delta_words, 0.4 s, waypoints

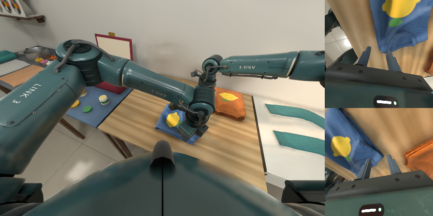R 183 407 376, -3 100 -8, 77 8 63, 45. L 111 406 210, 5 100 7, 75 -8 65, 45. Base. Head 0 49. Camera 1289, 0 75 66, 100 0 0

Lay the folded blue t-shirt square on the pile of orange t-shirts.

R left 21 down 11 away 2 tipnear 1 ccw 16 tipleft 2 L left 15 down 11 away 13 ccw 16 tipright 1 B500500500
